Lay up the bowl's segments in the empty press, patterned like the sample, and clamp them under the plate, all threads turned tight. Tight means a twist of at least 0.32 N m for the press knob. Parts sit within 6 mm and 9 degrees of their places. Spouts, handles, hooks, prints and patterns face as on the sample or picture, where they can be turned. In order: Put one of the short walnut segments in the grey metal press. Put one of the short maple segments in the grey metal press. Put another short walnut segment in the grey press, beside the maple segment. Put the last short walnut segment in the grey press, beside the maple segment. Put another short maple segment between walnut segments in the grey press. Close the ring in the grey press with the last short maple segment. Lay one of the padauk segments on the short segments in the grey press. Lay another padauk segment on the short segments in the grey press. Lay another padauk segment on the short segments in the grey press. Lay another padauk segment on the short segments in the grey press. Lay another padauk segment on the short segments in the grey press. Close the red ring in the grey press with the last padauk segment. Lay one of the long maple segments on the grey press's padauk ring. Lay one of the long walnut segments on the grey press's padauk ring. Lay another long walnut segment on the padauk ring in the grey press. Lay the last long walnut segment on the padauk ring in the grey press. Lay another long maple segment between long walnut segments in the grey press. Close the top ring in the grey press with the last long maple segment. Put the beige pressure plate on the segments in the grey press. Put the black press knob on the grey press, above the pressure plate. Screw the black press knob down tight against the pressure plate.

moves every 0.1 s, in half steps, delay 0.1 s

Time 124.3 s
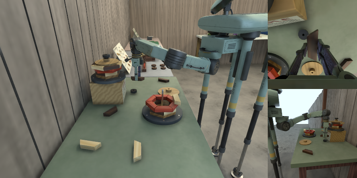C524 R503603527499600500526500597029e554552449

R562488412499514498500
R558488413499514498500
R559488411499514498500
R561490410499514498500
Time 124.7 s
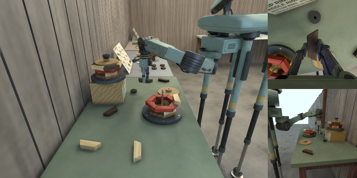C524 R516600508499600500536500593029e571554434

R560490413499514498500e599504450
R560492413499514498500e608494458
R560492413499514498500e610498464
R561494410499514498500e620490473
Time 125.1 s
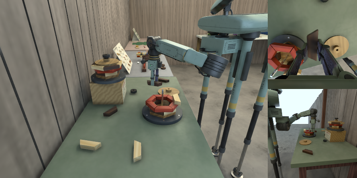C524 R529598489499600500546500589029e595554424

R560496413499514498500e614500481
R554502421500514500500e606506488
R543510439500512500500e586494499
R527512461e553496501
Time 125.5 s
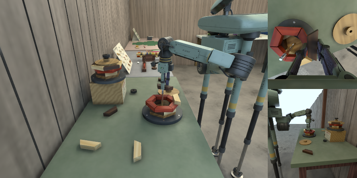C524 R541598471499600500555500584029e617554422

R511506484e522500501
hold
hold
hold
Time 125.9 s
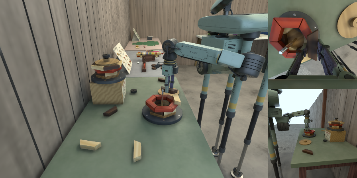C524 R544599468500600500556500583029e620554422

R499516498
R499532498
R500534500
R500522500500502500500
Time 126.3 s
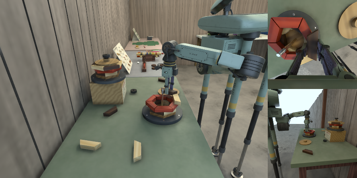C524 R544603468500600500556500583029e620556421

R500512500
R500504500500500500500
hold
hold
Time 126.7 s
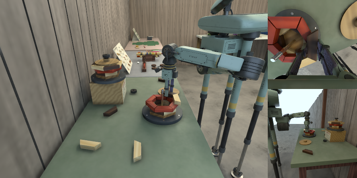C524 R544605468500600500556500583029e620557421

R500504500500500500518
hold
hold
hold
hold
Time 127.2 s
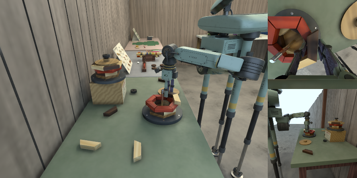C524 R544606467500600500556500583046e620557421

hold
R500486500
R500462500
R502454520
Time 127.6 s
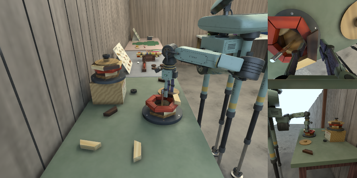C524 R544604468500600500556500583048e620556421

R506464555
R509482584
R509498598
R511508602
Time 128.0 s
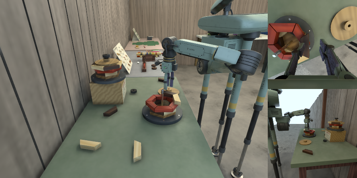C524 R545597481500600499556501583047e612548424

R511514604e422484513
R512516606e406498514
R509516604e393508521
R509518602502502499500e390506530
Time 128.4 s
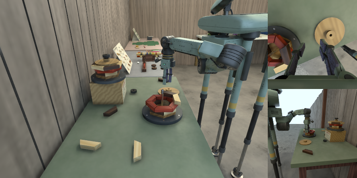C524 R548600503500600499556501583047e593545428

R512520606e383508541
R511520604e385506553
R511520602e387510565
R509522602e389510577
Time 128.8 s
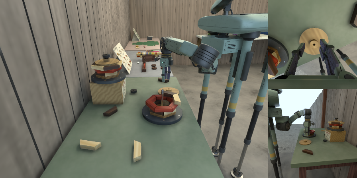C524 R550604526500600499557501582047e567546440

R509522602e392518586
R511524604e401518594
R511526602e419506599
R510528600e433500602
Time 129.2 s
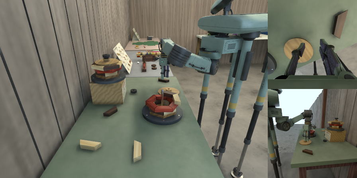C524 R552609548500600499557501582047e545548461

R510530600e432526605
R508532588e444534592
R506534568502502499500
R503526541
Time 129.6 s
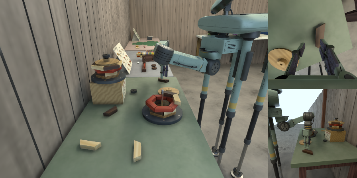C524 R554616568500600499557501582047e534552482

R501512516
R499502503
hold
hold
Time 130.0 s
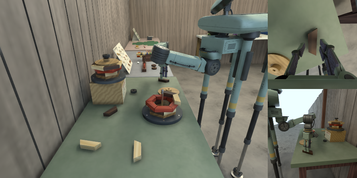C524 R555618572500600499558500582047e533553485

R500518500
R498534501
R498534501
R500522500
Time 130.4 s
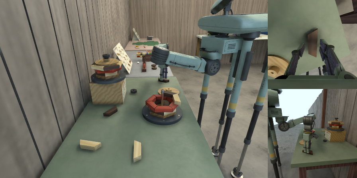C524 R554623572500600500558500582047e532555485

R502510499
R500504500
hold
hold
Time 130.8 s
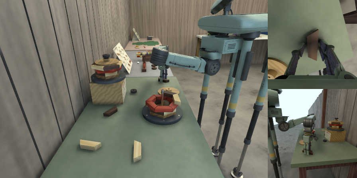C524 R554625572500600500558500582048e532556485

R500500500500500500474
hold
hold
hold
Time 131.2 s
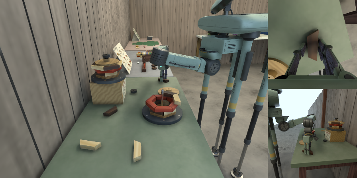C524 R554625572500600500558500582032e532556485

hold
hold
hold
hold
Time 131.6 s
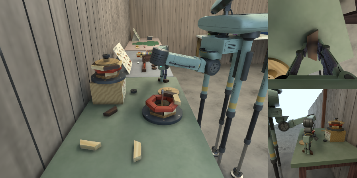C524 R554625572500600500558500582029e532556485

R500494500
R500472500
R500452494500502500500
R498452467500514500500
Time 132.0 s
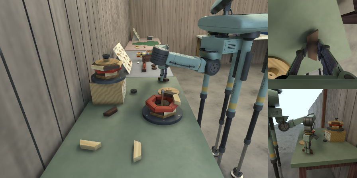C524 R554620572500600500559500581029e533553484

R494466439500526500500
R491474421500534500500
R489476417500536500500
R490476413498538501500e540530411
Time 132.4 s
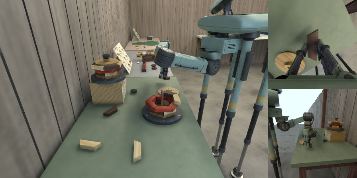C524 R553613556499600501576500566029e540555466

R494478411497540499500e543538414
R494480411497540499500
R494480411498538501500e565516417
R496480413498538501500e579496419
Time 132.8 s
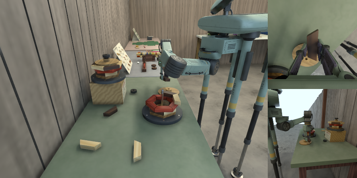C524 R551608537500600501591500541029e551562448

R496480411497538499500e592484421
R498480412497538499500e598482427
R499480414500538500500e601490437
R501482413500538500500e610484445
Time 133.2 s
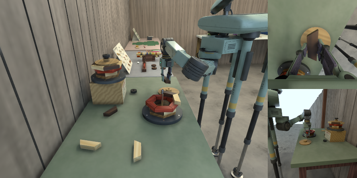C524 R551604518500600501599500513029e573560431

R500482411498538501500e613480454
R499482414498538501500e606486465
R499484414497538499500e609482472
R500484411497538499500e604484482
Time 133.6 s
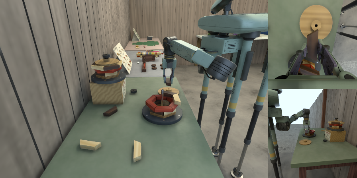C524 R551600499500600501599500485029e598556423

R501484413498538501500e597494487
R499486414500538500500e589496494
R498488410498538501500e582496498
R498490410498538501500e573492503
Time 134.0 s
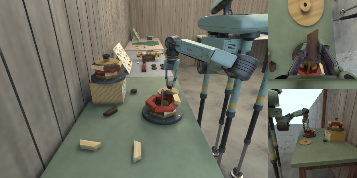C524 R551597479500600501591500458029e618556421

R496490411498538501500e566488508
R493494414498538501500e552488510
R490496413498538501500e544484511
R485500410498538501500e527500504
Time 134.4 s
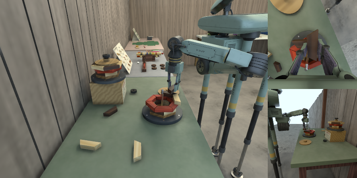C524 R550595460500600501575500434029e630553423

R481504411498538501500e516500503
R476510415498538501500e505496503
R472510421498538501500e492506496
R472512435498532501500
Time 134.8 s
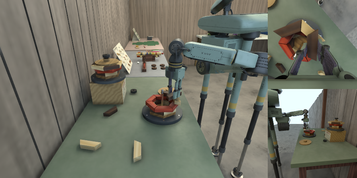C524 R545597441500600501554501416029e632554423

R475514449498526501500
R485510473498514501500
hold
R497500503
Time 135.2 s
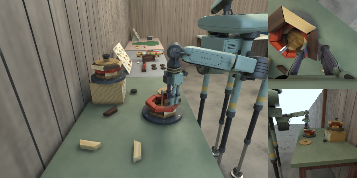C524 R542599434500600500544500410029e629557422

hold
hold
R500500500
R500508500
R500526500
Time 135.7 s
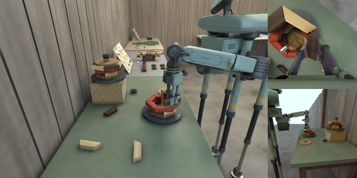C524 R541599434500600500544500410029e629558422

R500534500
R500528500
R500516500
hold
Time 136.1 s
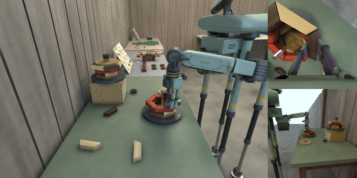C524 R541605434500600500544500410029e629560421

hold
hold
R500502500500500500518
hold
hold
